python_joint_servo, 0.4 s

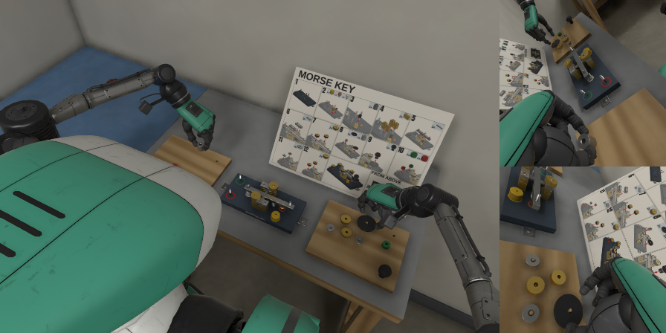R joints 88 65 -95 86 114 -50 -46, 539 -283 59, 0 0 -100, 56 83 0, 25, tips 15 19 124, 15 75 125, 6 44 74, -10 41 66, -21 39 60. L joints 89 52 -89 76 123 -73 -74, 529 219 100, 0 0 -100, 3 100 0, 7, tips 15 -31 124, 15 -62 125, 7 -45 65, -10 -42 58, -22 -41 52. Torso joints 282. Base. Camera -45 -220 849, 58 28 -77, 44 -90 1
right.servo_j([1.533, 1.127, -1.657, 1.509, 1.982, -0.867, -0.798])
right.gripper.move(0.025)
right.move_thumb(0.015, 0.019, 0.124)
right.move_index(0.015, 0.075, 0.125)
right.move_middle(0.006, 0.044, 0.074)
right.move_ring(-0.010, 0.041, 0.066)
right.move_little(-0.021, 0.039, 0.060)
left.servo_j([1.556, 0.902, -1.558, 1.333, 2.142, -1.272, -1.289])
left.gripper.move(0.007)
left.move_thumb(0.015, -0.031, 0.124)
left.move_index(0.015, -0.062, 0.125)
left.move_middle(0.007, -0.045, 0.065)
left.move_ring(-0.010, -0.042, 0.058)
left.move_little(-0.022, -0.041, 0.052)
torso.move(0.282)
base.move(0.000, 0.000, 0.000)

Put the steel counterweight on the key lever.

right.servo_j([1.530, 1.125, -1.658, 1.506, 1.984, -0.865, -0.802])
right.move_index(0.015, 0.074, 0.125)
right.move_little(-0.021, 0.039, 0.059)
left.servo_j([1.560, 0.847, -1.575, 1.491, 2.083, -1.150, -1.101])
left.gripper.move(0.000)
left.move_thumb(0.015, -0.036, 0.123)
left.move_index(0.016, -0.057, 0.123)
left.move_little(-0.021, -0.041, 0.053)
torso.move(0.283)
